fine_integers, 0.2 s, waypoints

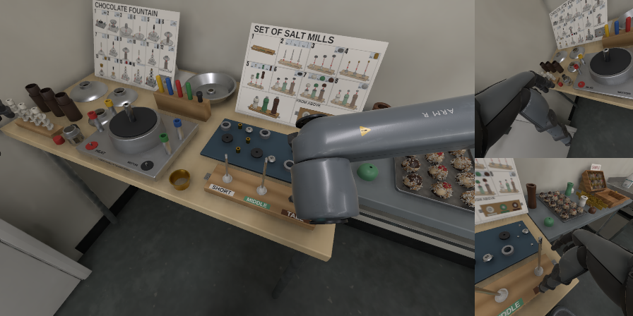R 387 -166 971, 37 20 -91, 22 -97 -13, 48, tips 17 3 126, 28 91 125, 6 44 75, -13 40 67. L 443 452 1107, 1 1 -100, -88 -47 -1, 96, tips 17 13 122, 29 -106 123, 6 -107 125, -18 -107 121. Base. Head 0 49. Camera 129 0 1391, 66 0 -75, 0 -100 0
38725,-16620,97124,-29011,-2801,-5863,4841,1700,255,12587,2762,9135,12526,560,4355,7471,-1309,4010,6664,44330,45202,110750,-26865,16030,-19,9600,1686,1264,12196,2906,-10597,12349,560,-10689,12459,-1799,-10703,12099,0,0,0,-3,8513

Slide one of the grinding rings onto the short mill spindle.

39100,-16518,102137,-28934,-2768,-5869,4339,1699,397,12376,2664,8052,12522,560,4347,7481,-1337,4046,6506,44315,45252,110757,-26833,16062,43,9600,1684,1263,12196,2906,-10597,12349,560,-10689,12459,-1799,-10703,12099,-1,1,-5,-8,8512
